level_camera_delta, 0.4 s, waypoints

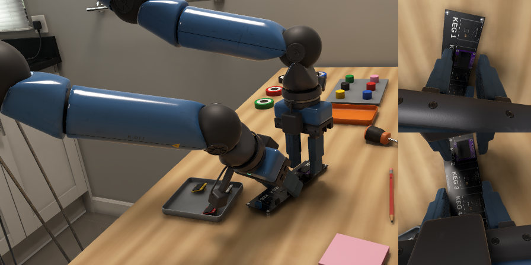R 96 414 707, 47 75 46, 71 0 -71, 49. L 149 398 748, 0 100 0, 71 0 -70, 35. Camera 433, -5 38 92, 99 14 0

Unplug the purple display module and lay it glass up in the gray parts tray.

R496512501499500502490 L502509500500498500500
